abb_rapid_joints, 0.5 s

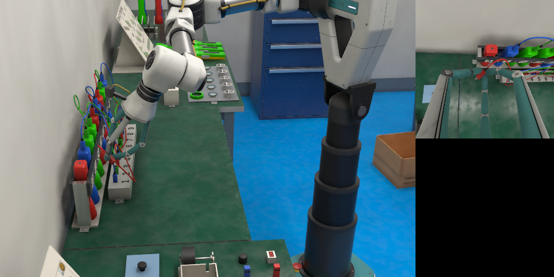R joints 85 14 -99 85 57 -91 -145, 722 -54 212, 41 -32 -86, -75 -65 -12, 7, tips 0 -14 199, 5 5 198, -7 4 198. Torso joints 447. Base. Camera 1041 1111 863, -41 -79 -45, -89 46 0
MoveAbsJ [85.4,14.5,-99.0,85.0,56.5,-90.5,-144.7], vmax, fine, tool0;
g_MoveTo 6.7;
Set_thumb [0.0,-13.9,199.0];
Set_index [5.5,4.8,197.5];
Set_middle [-6.9,4.2,197.7];
Set_torso [447.1];
Set_base [0.0,0.0,0.0];

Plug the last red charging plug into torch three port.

MoveAbsJ [87.8,10.6,-119.9,85.4,34.2,-94.1,-153.6], vmax, fine, tool0;
g_MoveTo 6.9;
Set_thumb [0.0,8.2,190.9];
Set_index [-1.0,-11.2,192.0];
Set_middle [-2.9,-9.8,193.7];
Set_base [0.0,0.1,0.0];
